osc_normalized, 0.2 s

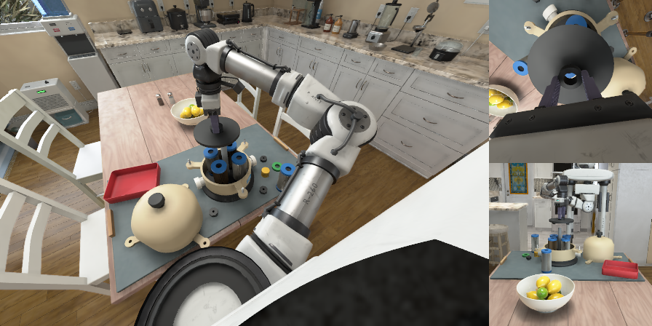R 697 -159 318, 1 0 -100, -94 35 -1, 41. Base. Head -27 49. Camera 239 -36 654, 58 -30 -75, -45 -89 0

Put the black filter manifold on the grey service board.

[0.185, 0.159, -0.008, 0.000, 0.000, 0.000, 0.43, 0.000, 0.000, 0.000, 0.000, 0.000]
